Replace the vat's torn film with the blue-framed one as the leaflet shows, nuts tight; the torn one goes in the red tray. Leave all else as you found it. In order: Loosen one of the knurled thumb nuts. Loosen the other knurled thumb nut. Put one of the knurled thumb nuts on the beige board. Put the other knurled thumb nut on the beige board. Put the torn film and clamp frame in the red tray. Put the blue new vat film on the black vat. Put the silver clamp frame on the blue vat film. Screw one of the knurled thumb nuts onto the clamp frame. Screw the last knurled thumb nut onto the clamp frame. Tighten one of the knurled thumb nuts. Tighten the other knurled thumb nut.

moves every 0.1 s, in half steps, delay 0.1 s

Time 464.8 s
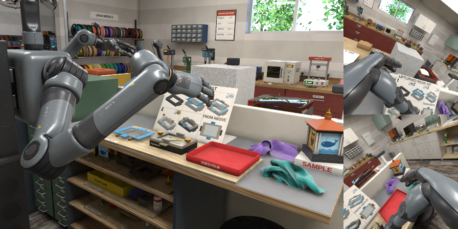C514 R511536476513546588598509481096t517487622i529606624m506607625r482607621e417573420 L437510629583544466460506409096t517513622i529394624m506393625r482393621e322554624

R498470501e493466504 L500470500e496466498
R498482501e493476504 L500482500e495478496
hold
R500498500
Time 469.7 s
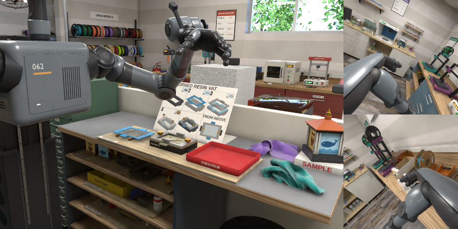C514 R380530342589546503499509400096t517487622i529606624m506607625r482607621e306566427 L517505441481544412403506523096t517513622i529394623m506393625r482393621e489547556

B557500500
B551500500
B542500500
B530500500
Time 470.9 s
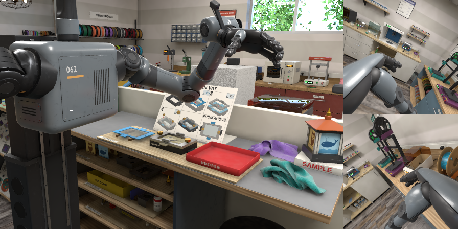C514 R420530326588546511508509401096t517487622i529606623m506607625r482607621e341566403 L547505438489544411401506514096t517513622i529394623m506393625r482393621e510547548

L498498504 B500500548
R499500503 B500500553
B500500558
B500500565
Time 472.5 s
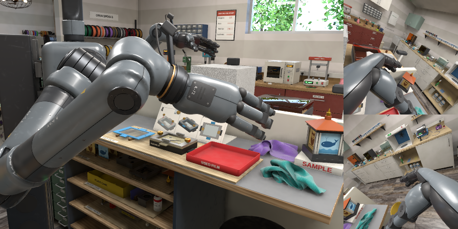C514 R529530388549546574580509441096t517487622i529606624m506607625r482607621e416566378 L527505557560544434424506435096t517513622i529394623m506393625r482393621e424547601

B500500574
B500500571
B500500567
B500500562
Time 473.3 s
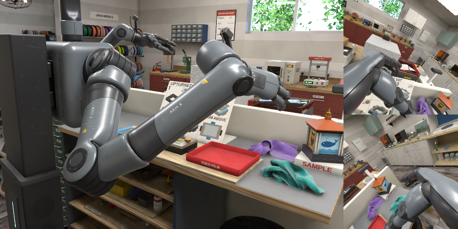C514 R554530441517546587597509477096t517487622i529606623m506607625r482607621e454566389 L487505597581544462455506411096t517513622i529394623m506393625r482393621e373547598

L502500499 B500500532
R501500497 B500500525
R501500497 L502498499 B500500518
R501500497 L503498498 B500500510
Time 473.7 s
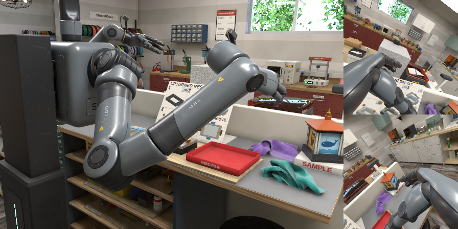C514 R556530456508546588599509486096t517487622i529606624m506607625r482607621e464566396 L475505604585544470464506407096t517513622i529394623m506393625r482393621e360547593

hold
hold
B500500500
hold
Rr501490501
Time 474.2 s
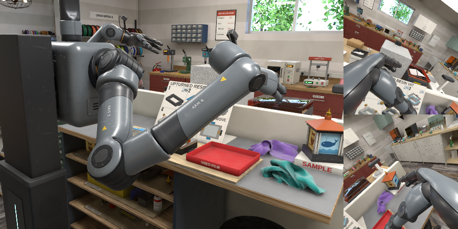C514 R557530456508546588599509487096t517487622i529606624m506607625r482607621e465566396 L474505605585544471465506407096t517513622i529394623m506393625r482393621e359547593

Rr504458495
Rr505437468
Rr504449449
Rr501477454
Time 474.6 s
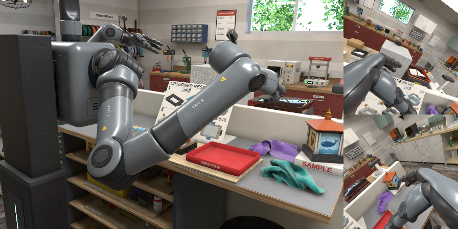C514 R557530457508546588599509487096t517487622i529606623m506607625r486563614e465566396 L474505605585544471465506407096t517513622i529394623m506393625r482393621e359547593

hold
hold
Rr500500498
hold
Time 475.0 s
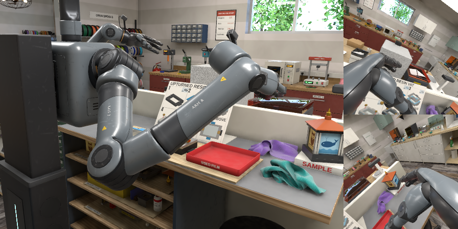C514 R557530457508546588599509487096t517487622i529606624m506607625r487540567e465566396 L474505605585544471465506407096t517513622i529394623m506393625r482393621e359547593

Lr501511502
Lr504542495
Lr505563468
Lr504551450
Lr501523457
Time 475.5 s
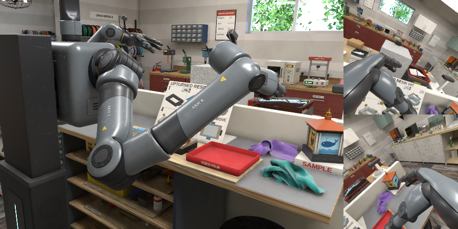C514 R557530457508546588599509487096t517487622i529606623m506607625r487540567e465566396 L474505605585544471465506407096t517513622i529394623m506393625r487456592e359547593

hold
Lr500501493
Rt500501500 Lr500500495
R500498509506498506500t500506502i499494501m500494500 L499504498498502501500t500494502i499506501m500506500r500499496
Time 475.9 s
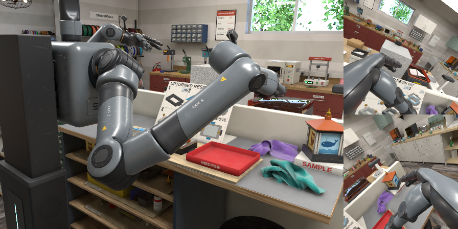C514 R557530457508546588599509487096t517487622i529606624m506607625r487540567e465566396 L474505605585544471465506407096t517513622i529394623m506393625r487461570e359547593

R503498521513496515500t500511502i499489501m500488500 L498510492495504503500t500489502i499511501m500512500
R505498536525494527500t500514502i499488501m500488500 L496516489490506506500t500488501i499512501m500512500
R505496550535492538500t500511500i499488500m500488500 L496522484486508508500t500488500i499512500m500512500
R505494562541490544500t500509499i499488500m500488500 L496530481482510508500t500490500i499512500m500512500
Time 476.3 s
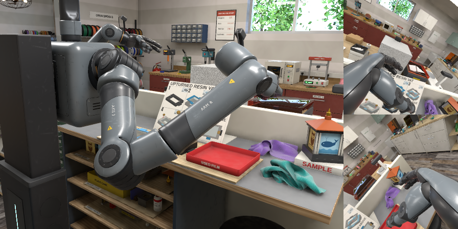C514 R557529463498534594596525493078t517500624i528594625m506595625r487540567e468566396 L473507603582545465462499408079t517501624i528406625m506405625r487460567e359547593

R506494568545490548500t500508499i499489500m500488500 L496536477478512510500t500488500i499511500m500512500
R505496569541488552500t500512500i499490500m500489500 L497542479477512516500t500492500i500505500
R502494568535486558500t500509500i500497500m500497500r500500499 L504548482475512521500t500484499i500505500m500505499r500500499
R499492567527486560500t501526497i499489499m500489498r500500497 L508552486476514523500t499500500i500502500m500502500r500501500
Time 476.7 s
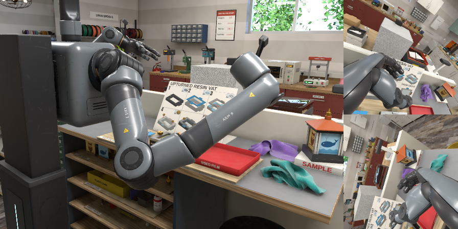C514 R557527478483499599580559515052t517512624i527580625m506581625r487540567e477568400 L472516597574546451455480413054t517489624i527418625m506418625r487460567e359549592

R496494566524486562500t500501500i500498500m500498500r500500499 L510556490477514524500t500498500i500504500m500503500
R494496566520486564500t500509499i499493499m500492499 L509556488480510525500t501484497i499510498m500511498r500500499e521504504
R490498563514486566500t499490501i500504500m500503501r500500501 L505554484484508525500t500499500i500502500m500502500r500499500
R488502560507486565500 L500554479489506525500t501488498i500506499m500506499r500499499
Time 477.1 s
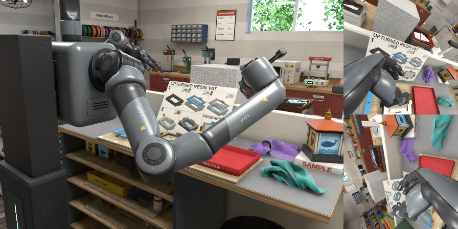C514 R556525493480472594541585534034t517523623i526574624m506574624r487540566e487567404 L474528594561549437454458422035t517477623i526426624m506426623r487460566e362549593

R484504557501486566500 L499552478490504524500t500508501i500496501m500496501r500500501
R483508556495486567500t500497500i500501500 L499552478491504526500
R482514554490486568500 L499552478494502526500
R479522551484488564500 L499552478498500524500
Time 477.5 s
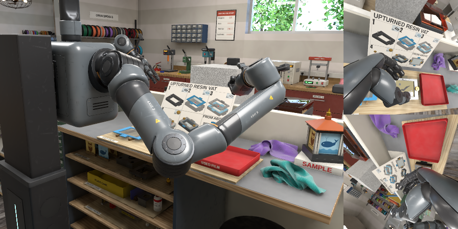C514 R552526507488464593484593534046t516516624i526578624m506578625r487540566e498561407 L473542588547555432462443427044t517483624i526423625m506423624r487460567e365548594

R475528549475492562500 L499552478499500526500
R475532544470494561500 L499550478500498525500
R472534544468494562500 L499552478502496524500e520500503
R470542540465500559500 L502552478503496526500e523502503
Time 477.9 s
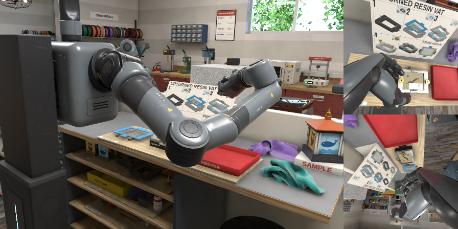C514 R548533516496478597445582516046t517516623i526578624m506578625r487540566e504556407 L473552584539562432473437427045t517484624i526422625m506422624r487460567e367547595

R469550538459506553500 L503554480505496525500
R466554538455508551500 L501554481508494526500
R465556536452508550500 L501552481508492526500
R465556536451512548500 L505546481510490526500
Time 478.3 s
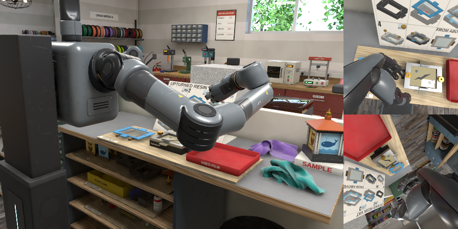C514 R540547526504515599414550496046t517516623i526578624m506578625r487540566e513544409 L473566579527573437491437423045t517484624i526422625m506422624r487460567e374547595

R465560536451520544500 L508540482516488528500
R464560534449524540500 L509534483520486528500e550470511
R464562534448526539500 L510532485520486528500e553460512
R464560534450530538500 L511530487523484524500e552456510
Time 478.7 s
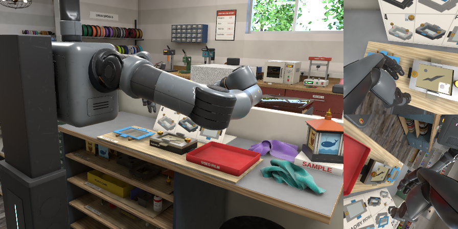C514 R534560532510548587403523498046t517516623i526578624m506578625r487540566e519536413 L474574576518584448509446416045t517484624i526422625m506422624r487460567e382543597

R464554534451534535500 L511528491525482520500e554450506
R465550536452538532500e529494548 L512526493525482520500e558450501
R465550536453540531500 L516526496524482518500e563452497
R463548537455542530500 L517526497527482515500e566454490
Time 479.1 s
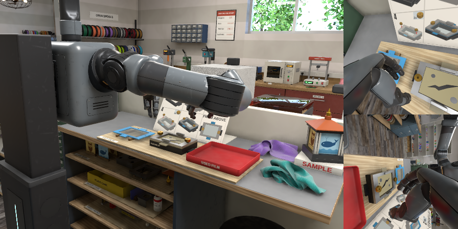C514 R525575540513582556404498526046t517516623i526578624m506578625r487540566e527532425 L477581575508595469530467410045t517484624i526422625m506422624r487460567e398530598

R469542538456544527500 L517522497527482512500e563464485
R469536538459548525500 L515520498527482510500e556474482
R469532538463552523500 L513520499524484510500e554476478
R471528535466550521500e512508550 L512518500520488507500e546478481
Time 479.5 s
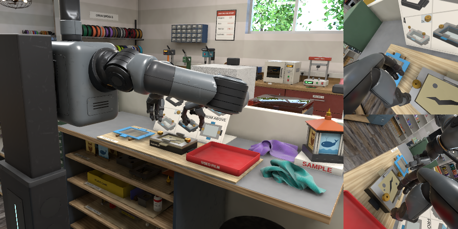C514 R520583546511596526418494557046t517516623i526578624m506578625r487540566e531533435 L480586576504599487543486411045t517484624i526422625m506422624r487460567e408525595

R472524532468548520500 L509514500516490505500e537482484
R480520525475540517500 L509510500512492505500e529486486
R486512520484528512500 L507506501509494504500e521488488
R490506510490516506500 L503504501505496502500
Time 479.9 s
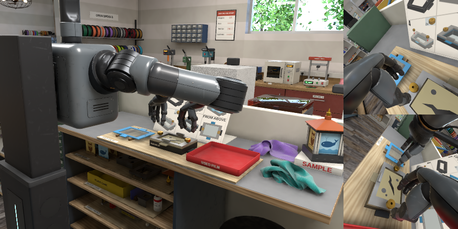C514 R515589552501600502444499583046t517516623i526578624m506578625r487540566e534534447 L483589576500600499551499414045t517484624i526422625m506422624r487460567e418520590

L499502498
hold
hold
R501502502t500501500m500499500 L501500502t500498500i500501500
R504508502t500502500 L501508502
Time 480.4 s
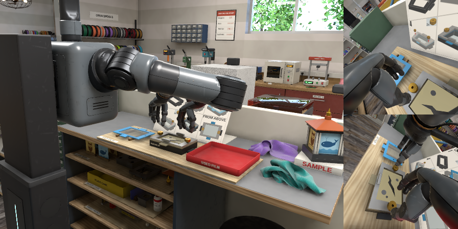C514 R514589552500600500446500584046t517516623i526578624m506578625r487540566e534534447 L482589576500600500551500414045t517484624i526422625m506422624r487460567e419520590

R507516501t501512499i500495500m500494499r500500499 L504518502t500489499i500505500m500504500r500500499e507494496
R510524501501500502500t500502500i500498500m500498500r500500501 L504526502t500498500i500503500m500502500r500500499e510486494
R511528503t501508499i500496500m500495499r500501500 L504528502t500494499i500504499m500503499e512488493
R508528502t500497500i500499500m500500501r500500501 L504526502t500504501i500499500m500501501r500500501e510492494
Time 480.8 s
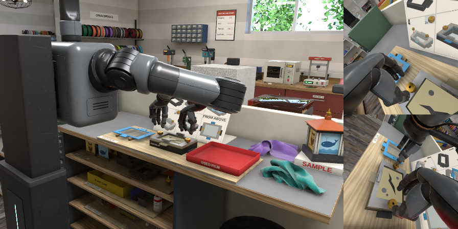C514 R515593553500600500446500584036t517523623i526575624m506574624r487540566e533536448 L483593577500600500551500414035t517477623i526426625m506425624r487460566e420519589

R503524501 L501524502t500503500i500499500r500500501e509500492
R501520502i500501500m500502500 L501520502
R500522500 L498522501
R499520498 L499520498t500501500m500500499
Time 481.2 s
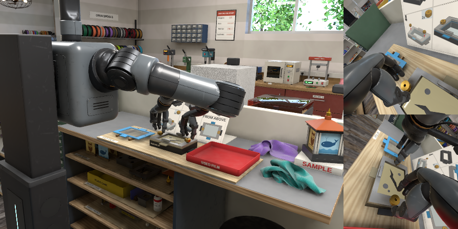C514 R517598553499600500446499584037t517520623i526574624m506574625r487540567e533538449 L484598577500600500551500414038t517480623i526426625m506426625r487460567e422519587

R500516500 L502516499
R500510500 L500508500
hold
L498500501
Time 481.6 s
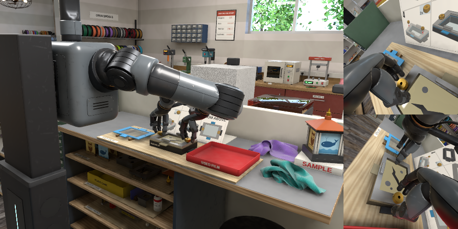C514 R517602553499600500446500584039t517520623i526575624m506575624r487540567e532540449 L484602577500600500551500414039t517481623i526426625m506426624r487460567e423521587

hold
Rt500502500i500498500m500498500 Lt500498500i500503500m500502500
R497498499t500508500i499492500m500492500 L500500500502500499500t500492500i499508500m500508500
R497498499499498498500t500511500i499489500m500489500 L500500500502498499500t500489500i499512500m500511500
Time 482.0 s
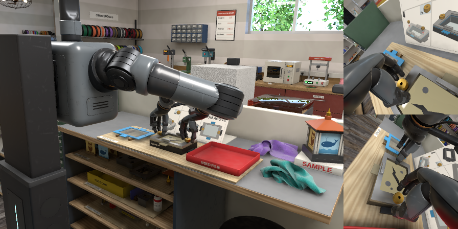C514 R517602553500600500446500584036t517521623i526573624m506574624r487540567e532540449 L484602577500600500551500414036t517480623i526427625m506427624r487460567e423521587

R497498499499496498500t500510500i499489500m500489500 L499500498500496500500t500489500i499508500m500511500
R497500499500494500500t500506499i500497499m500498499r500500499 L499500498500494500500t500497500i500503500m500505500
R501500497500488500500t502516495i499493497m500496497r500500497 L499500498500488500500t500497499i500505499m500502499
R502500499500478500500t503522491i499490496m500493496 L499500498500478500500t502482494i499512496m500507496r500500497
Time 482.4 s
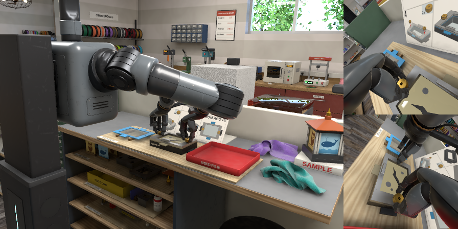C514 R516602553500600500443500582020t517529624i525566625m506564624r487540567e532540449 L484602577500600500554500416020t517472624i525434625m506436625r487460567e423521587

R500500500500458500500t502520492r500500497 L500500500500458500500t503474491i499516495m500511495e519498485
R498498501503440501500t502521492i499485496m500489496r500500497 L500500500500440500500t503476491r500500497e528488477
R499498503503424501500t502524491i499484495m500487495r500500497 L500500500500424500500t504474490i499517494m500512495r500500497e530502476
R499498503502414499500t503528488i499482494m500485494r500500497 L501500502499414498500t505470488i498519494m500513495r500500497e520516482
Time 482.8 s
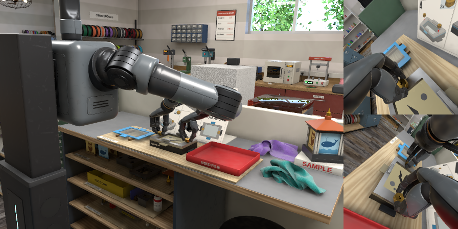C514 R516602553500600500421500562017t517532622i525566624m506565623r487540563e532542455 L484602577500600501577500436017t516470623i525435625m506438624r487460564e427521583

R499498503499412498500t504532486i498481494m500484493r500500497 L501498502499412498500t505467485i498521492m500515493r500500497
R499500503499410498500 L499500503499412498500t506466485i498522492m500516493r500500497
R498500501502410499500r500501498 L498500501499412498500t506468486m500515493
R498500501502410499500r500501498 L498500501500410500500t506469487i498520493r500499497
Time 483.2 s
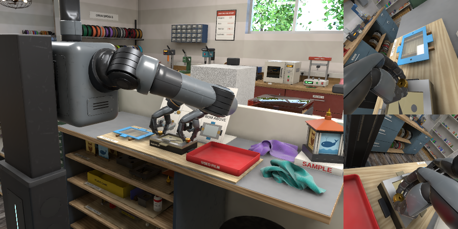C514 R517602553500600500400500500016t516532622i525565624m506564624r487540559e530543473 L484602577500600500600500497016t516469623i525436625m506438624r487460560e429526581

R497500502501410497500 L499500503500412500500t506471488i498519493m500513494
R497500502499416498500 L498500501501418497500t505473489i499518494m500511495
R498500501499448498500r500501499 L498500501501448497500t505475490i499517494r500499499
L499500503500482500500t504476491m500510496
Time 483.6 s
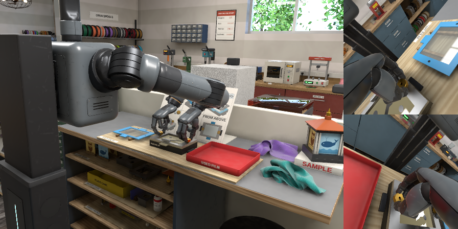C514 R516602554499600500422500438016t516531623i525565624m506564624r487541557e526540489 L484602578500600501581500559016t516470623i525436625m506438624r487459557e425532583

L500500500500498500500i499516495r500499499
hold
R498500501499498498500t505530487i499484494m500487494r500501500 L500500500499500498500t504479492i499515495m500509496
R498502501500486500500t504524491i499487496m500490496r500501499 L499500503500488500500t504486496i499511497m500506498r500499499
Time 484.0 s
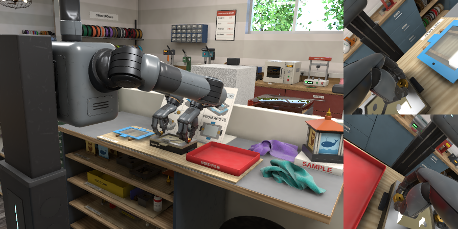C514 R516601554500600500427500432016t516531623i525565624m506564624r487542557e525539491 L484602578500600500575500566017t516470623i525435625m506438624r486458556e423533584

R498504501502470499500t503516495i499491497m500493497r500501499e495484516 L499500503500470500500t503489497i499509497m500504498
R496504500502438499500t503514496i499492498m500495498e494456533 L499500503501438497500t503489497
R496504500502408499500e490436547 L498502504501410497500i499510497r500500501
R497504502501396497500t502514496e488436539 L498502504499398498500t502487497i499511497m500504499
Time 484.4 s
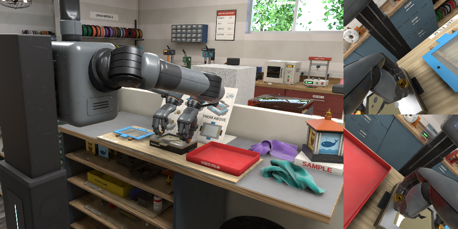C514 R516601554500600501455500411017t518531623i525565625m506563623r486543556e524530497 L484602578501600501549499587018t518471623i525435625m506438624r486457556e415536589

R497504499500392500500t500513497i499493498m500496499r500500501e489440529 L497500502499394498500
R498504497500392500500t500511497 L497500502499394498500t502488497
R498504497500392500500m500497499 L497502502499394498500
R498504497500392500500t500511497 L497502502499394498500i499510497
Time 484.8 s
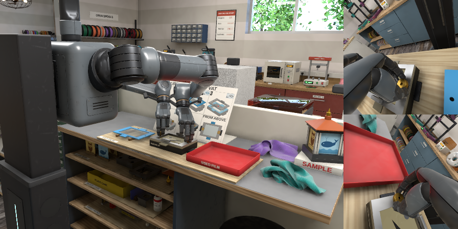C514 R516601554500600500524500403018t518530623i525566625m506563624r486543556e523521501 L483602578500600501482499598018t517471623i525435625m506437624r486457557e399538595

R498504497500392500500i500494498 L496500500499394498500
R498504497500402500500t500510497 L496500500499404498500
R500504496500412500500 L497502499499414498500t502489497e467434514
R500504496501434502500t499510497 L497502499499434498500e494418513
